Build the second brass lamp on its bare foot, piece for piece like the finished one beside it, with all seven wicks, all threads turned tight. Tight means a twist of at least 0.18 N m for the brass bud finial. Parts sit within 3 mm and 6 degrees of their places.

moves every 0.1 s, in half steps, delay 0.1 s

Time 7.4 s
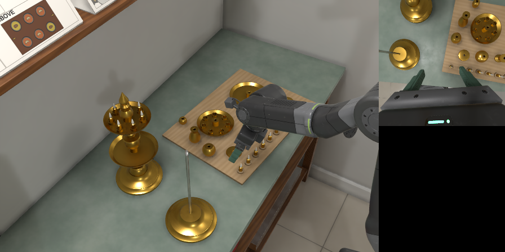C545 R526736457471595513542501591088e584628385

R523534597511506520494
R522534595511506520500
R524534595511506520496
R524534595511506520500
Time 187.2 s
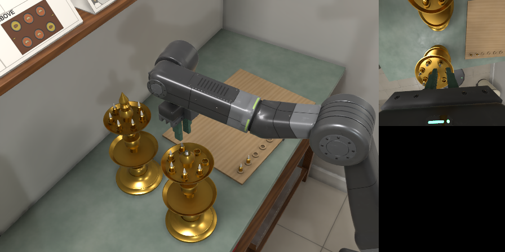C545 R488692434500600500565500576022e564635380

R549546537
R556560541
R561564544
R561566546
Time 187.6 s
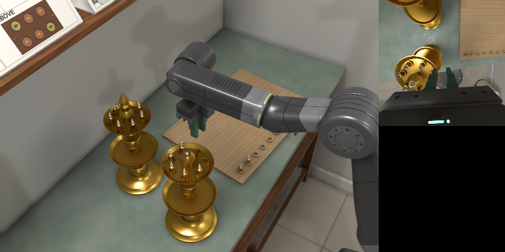C545 R499702443500600500564500576022e569633383

R561566546
R561566546
R561566546
R561566546
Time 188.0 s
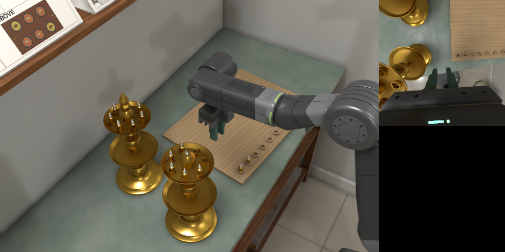C545 R512717453500600500564500577022e572633387

R563566546502500500503
R563566546
R561566546
R557570543
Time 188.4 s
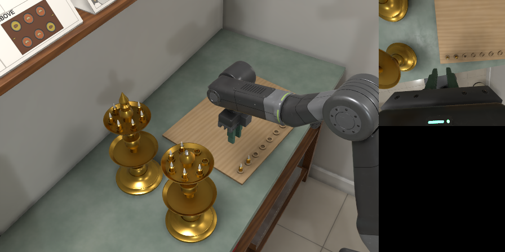C545 R526732464500600500564500577022e574635395

R551574539
R540574529
R527572518
R514560507
